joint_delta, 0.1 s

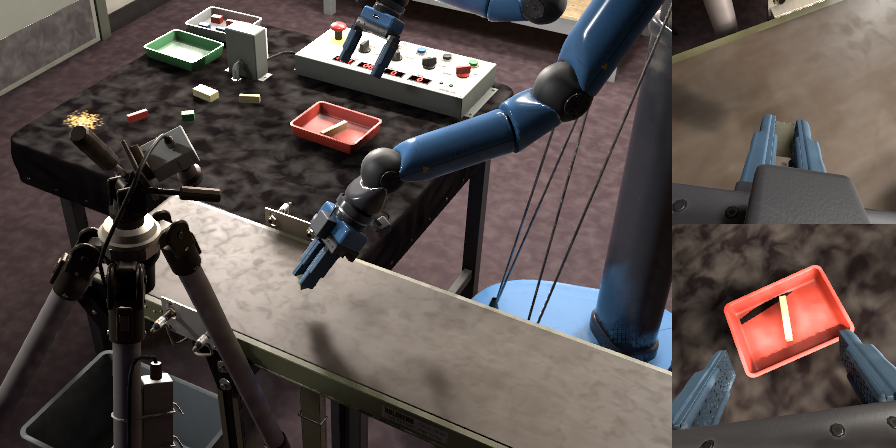R joints 46 -4 100 37 -85 107, 432 -387 145, 54 30 -79, 47 -88 -1, 94. L joints 1 23 56 -8 -40 12, 703 251 102, 63 10 -77, 16 -99 0, 17. Torso joints 768. Camera 936 1446 1114, -19 -78 -60, -97 24 -1

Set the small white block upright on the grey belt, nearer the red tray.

R500499501500500500500 L489533412480553525483
